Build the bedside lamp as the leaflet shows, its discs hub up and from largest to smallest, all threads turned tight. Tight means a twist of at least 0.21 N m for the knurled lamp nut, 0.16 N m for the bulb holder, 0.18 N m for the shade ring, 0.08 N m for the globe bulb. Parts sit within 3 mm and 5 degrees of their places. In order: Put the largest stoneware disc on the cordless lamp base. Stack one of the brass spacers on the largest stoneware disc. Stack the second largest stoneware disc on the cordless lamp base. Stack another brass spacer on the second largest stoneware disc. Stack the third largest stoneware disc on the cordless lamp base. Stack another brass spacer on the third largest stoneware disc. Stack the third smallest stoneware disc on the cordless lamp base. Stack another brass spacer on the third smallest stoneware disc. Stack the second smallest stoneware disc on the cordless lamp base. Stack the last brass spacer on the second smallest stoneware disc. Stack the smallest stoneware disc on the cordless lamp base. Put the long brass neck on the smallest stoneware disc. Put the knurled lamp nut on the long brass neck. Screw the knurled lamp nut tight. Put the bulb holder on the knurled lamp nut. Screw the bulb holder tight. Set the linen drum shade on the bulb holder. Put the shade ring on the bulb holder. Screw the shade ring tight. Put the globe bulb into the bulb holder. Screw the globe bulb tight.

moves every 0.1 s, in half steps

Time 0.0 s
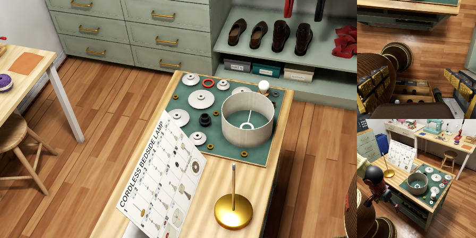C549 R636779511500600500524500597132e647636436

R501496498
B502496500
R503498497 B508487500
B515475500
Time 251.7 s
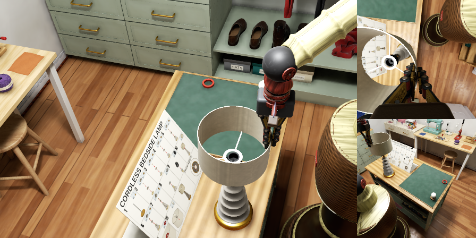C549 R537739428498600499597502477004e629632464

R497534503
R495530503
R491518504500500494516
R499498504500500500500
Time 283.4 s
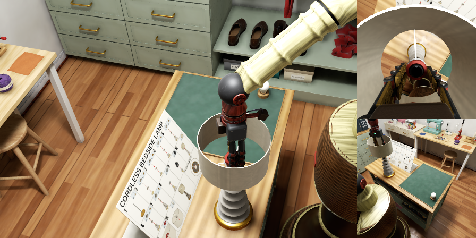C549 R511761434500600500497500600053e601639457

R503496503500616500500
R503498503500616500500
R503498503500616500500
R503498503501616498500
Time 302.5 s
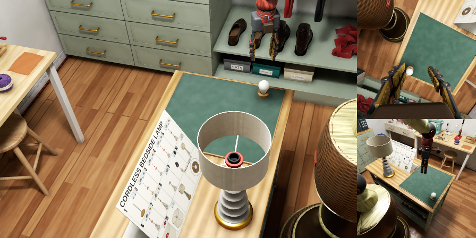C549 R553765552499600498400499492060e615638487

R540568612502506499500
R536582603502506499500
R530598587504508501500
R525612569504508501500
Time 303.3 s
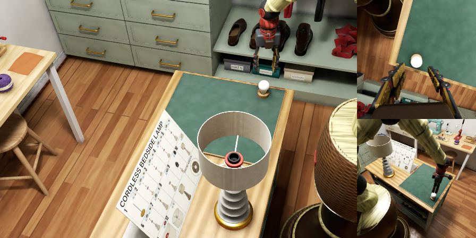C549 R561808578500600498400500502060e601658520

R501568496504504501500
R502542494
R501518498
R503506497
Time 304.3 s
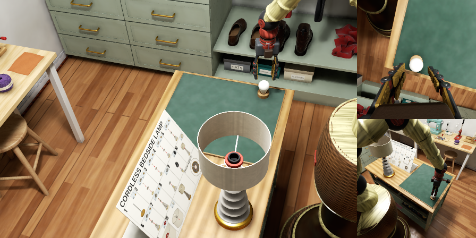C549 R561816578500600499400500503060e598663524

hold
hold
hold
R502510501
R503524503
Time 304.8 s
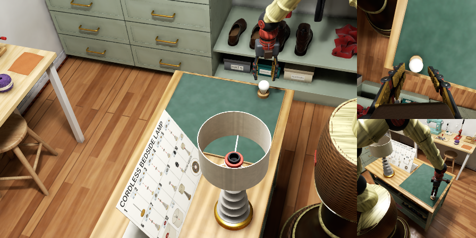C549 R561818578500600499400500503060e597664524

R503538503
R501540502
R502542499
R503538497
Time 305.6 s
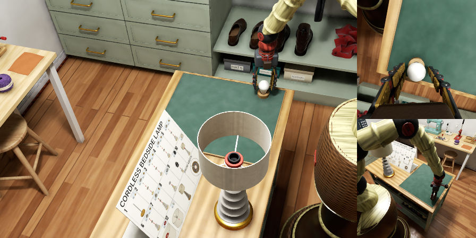C549 R561832578500600500400500503061e593673531

hold
R503496497500500500483
hold
R501496498
hold
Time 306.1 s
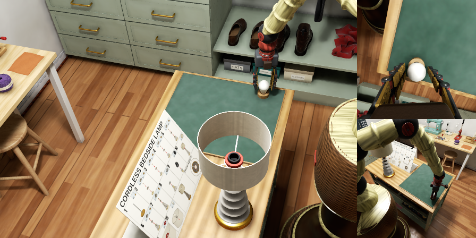C549 R562831578500600499400500503056e593673531

hold
hold
hold
hold
R502480499500498500500
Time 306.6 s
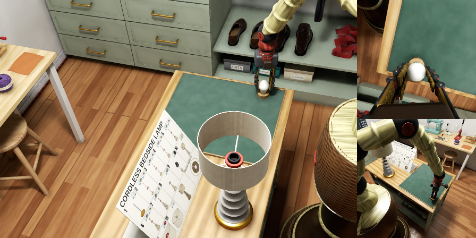C549 R561831578500600499400500503045e593673531

R502458499500494500500
R501420498502488501500
R502394494500482500500
R499372487500478500500
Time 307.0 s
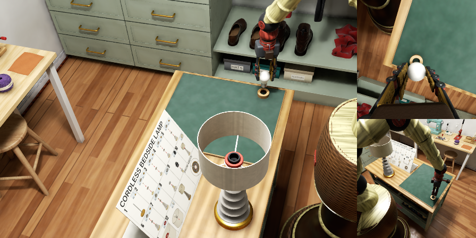C549 R561815578499600500400500493045e597664524

R496368478500476500500
R490370462500474500500
R485376448498474499500
R478386430498472499500
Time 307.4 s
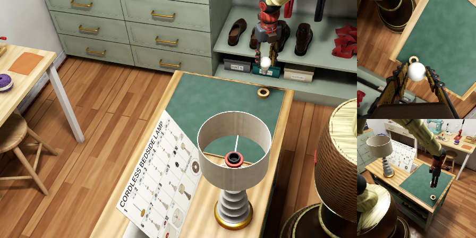C549 R559789570499600501403499475045e605650509

R473396416498472499500
R471410403498472499500
R466420395498472499500
R465426391498472499500
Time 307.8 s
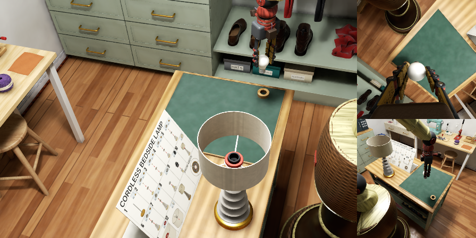C549 R552771550500600501410500457045e611640491

R464428389498472499500
R466428387496472499500
R466430387496472499500
R464428389498472501500
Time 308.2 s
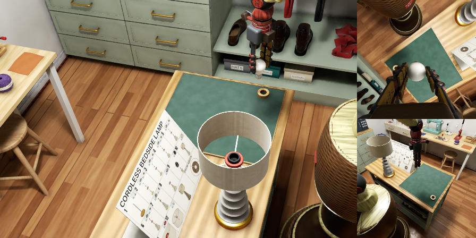C549 R544757528500600501420501440045e619635478

R466430389498472501500
R466428389496472501500
R465428391496474499500
R464428391498474499500
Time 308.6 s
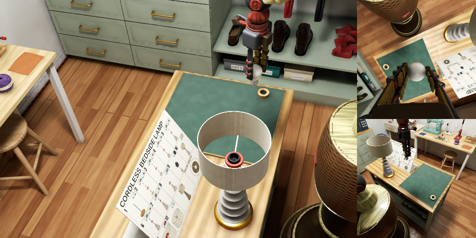C549 R536742506500600501433501426045e626633470

R464430391498472501500
R465428391496472501500
R467428392496472499500
R465428391496472499500
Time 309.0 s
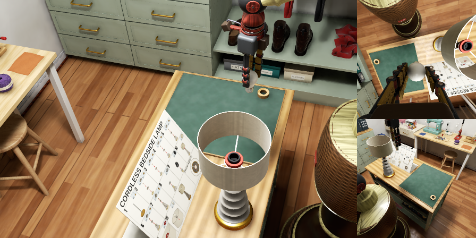C549 R529728483500600501449501414045e629631467

R465430391496472499500
R465428391498472501500
R465434391498472501500
R463448386496470501500
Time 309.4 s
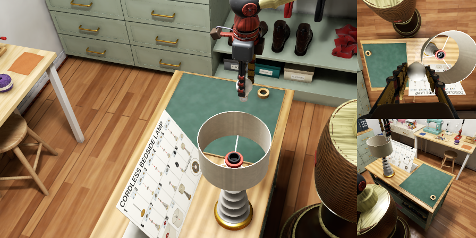C549 R521715461500600501467501406045e626631466

R461474384496466499500
R462516388498464499500
R469556402498466499500
R478578428496474501500
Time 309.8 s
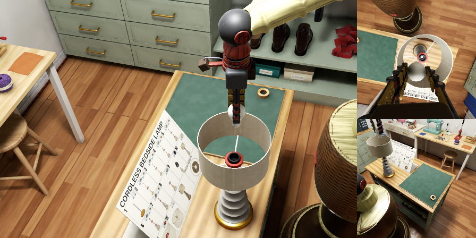C549 R513720439501600501491501400045e615632462

R488578453496480501500
R496558476498488501500
R499536489498492501500
R501514496
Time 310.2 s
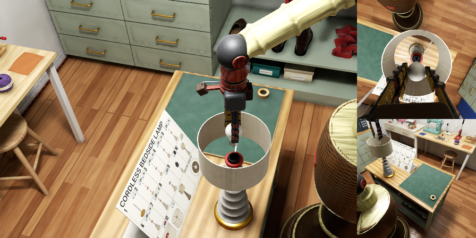C549 R511731434500600500499500400045e610634460

hold
R502498501
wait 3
R503496503
R505496505
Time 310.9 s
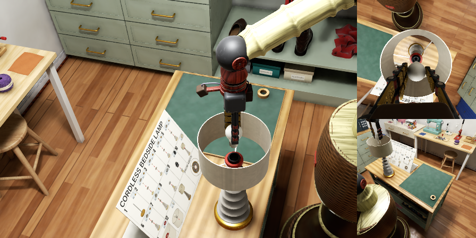C549 R511732434500600500499500400045e610634460

hold
hold
hold
R501510502
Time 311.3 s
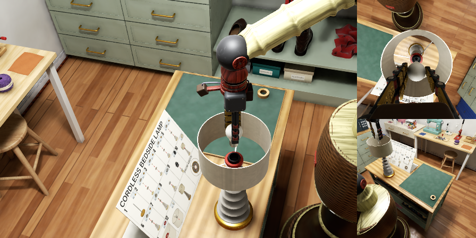C549 R511732434500600500499500400045e610634460

R501526502
R503540503
R503542503
R503542503
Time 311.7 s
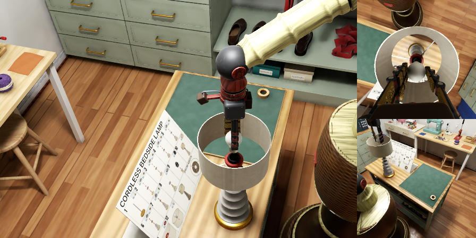C549 R511741434500600500499500400045e608635459

R503538503
R504532501
R502528501
R504524501
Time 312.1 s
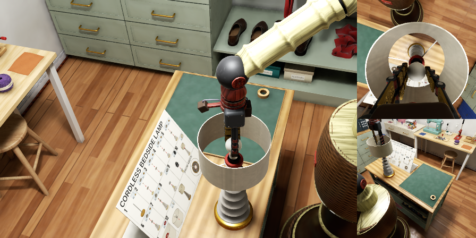C549 R511748434500600500499500400046e605636459

R503520503
R503510503
hold
hold
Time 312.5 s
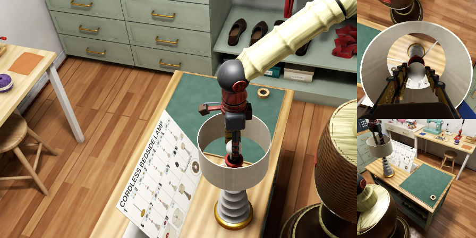C549 R511750434500600500499500400046e605637458

hold
R501500504500530500500
R501500504500562500500
R501500504502594501500
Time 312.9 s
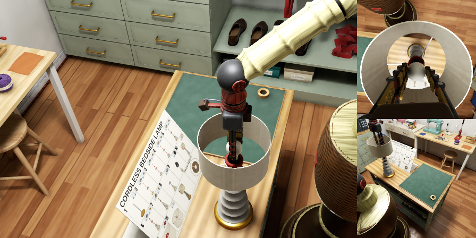C549 R511750434500600499471500404045e604637458

R501500504502614501500
R501498504500624500500
R501498502500624500500
R501498502502624501500
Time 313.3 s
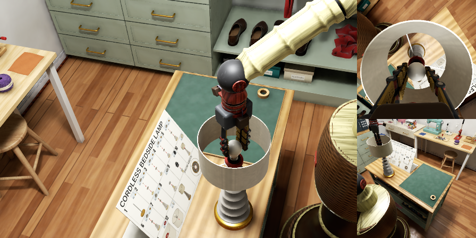C549 R511750434500600500409500459046e604637459

R501498502502626501500
R501498502500626500500
R501498502500626500500
R501498502500624500500
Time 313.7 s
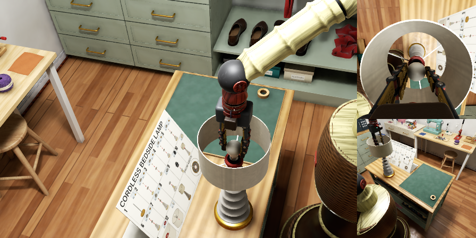C549 R511750434500600500411500546046e605637458

R501498502500624500500
R501498502500626500500
R501498502500626500500
R501498502500626500500
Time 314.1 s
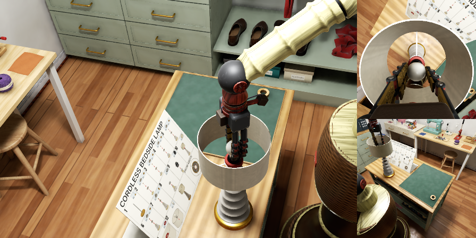C549 R512750434500600500479500598045e605637458

R501498502500626500500
R501500502500624500500
R501500502500624500500
R501500502500626500500
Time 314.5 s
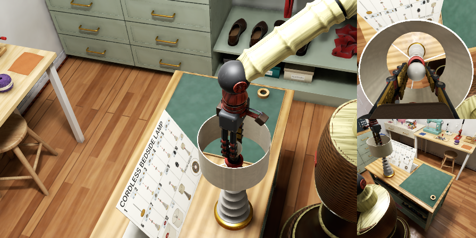C549 R512751434500600500562500578045e604637458

R499500502500626500500
R499500504500626500500
R501500504500624500500
R501500502500624500500
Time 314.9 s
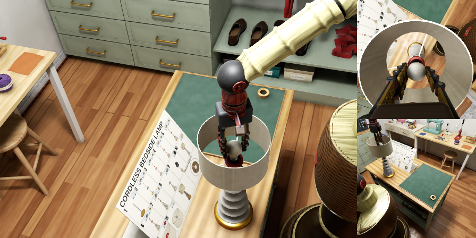C549 R511751434500600500600500502046e604637458

R501500502502626501500
R501500504502626501500
R501500504500620500510
R501500504500600500500
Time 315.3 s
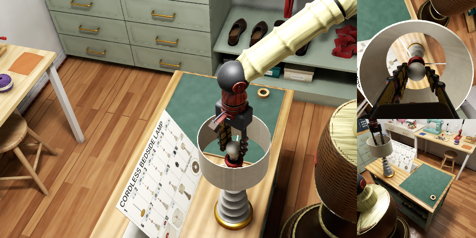C549 R511751434500600500567500425046e604637458

R501498504500574500500
R501498502502542501500
hold
hold
